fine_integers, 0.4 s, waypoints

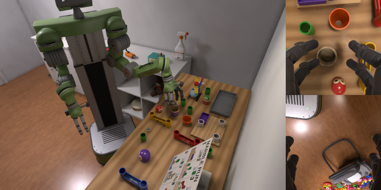R 350 -168 64, 1 2 -100, 99 14 1, 126, tips 18 -74 147, 18 74 147, -18 74 147, -18 -74 147. L 481 414 132, 33 20 -92, 51 -86 -1, 49, tips 19 32 147, 18 -33 147, -18 -33 147, -18 32 147. Base. Camera 1170 9 858, -74 21 -64, 34 94 -8
35049,-16760,6431,-20559,-23715,-308,12610,1842,-7382,14668,1842,7364,14674,-1842,7364,14674,-1842,-7363,14674,48074,41410,13190,-28732,-7860,-5674,4901,1852,3227,14676,1842,-3275,14686,-1842,-3267,14680,-1842,3215,14676,0,0,0

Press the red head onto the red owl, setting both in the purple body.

35049,-16753,6439,-20563,-23719,-341,12610,1842,-7381,14669,1842,7362,14675,-1842,7362,14674,-1842,-7362,14674,48361,39564,13135,-28575,-8036,-6043,4955,1851,3239,14670,1842,-3220,14680,-1842,-3213,14674,-1842,3235,14668,3,-9,-1
